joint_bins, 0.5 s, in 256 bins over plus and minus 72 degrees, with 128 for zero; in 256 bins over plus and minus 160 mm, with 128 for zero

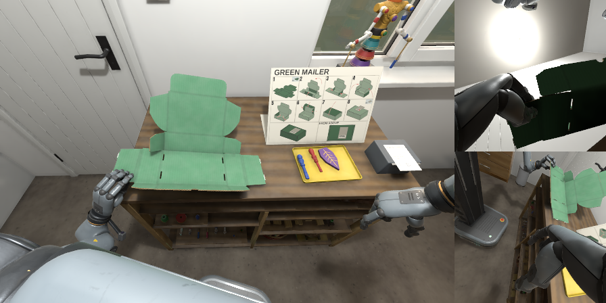R joints -8 62 3 127 85 -90 -49, 382 -331 912, -11 -24 -97, 13 96 -25, 53, tips 16 -1 124, 28 93 125, 6 44 75, -13 40 66. L joints -20 56 -40 79 40 100 -10, 354 409 881, 96 -25 11, 15 16 -98, 0, tips 17 -37 123, 24 -51 124, 6 -50 123, -13 -49 120. Torso joints 683. Base. Head 15 52. Camera 123 20 1431, 59 16 -79, 26 -97 0

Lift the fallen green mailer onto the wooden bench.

128 128 129 128 128 128 128 141 128 128 128 128 128 128 128 128 128 128 128 128 128 129 128 129 128 128 128 0 128 128 128 128 128 128 128 128 128 128 128 128 113 128 128 128 128 128
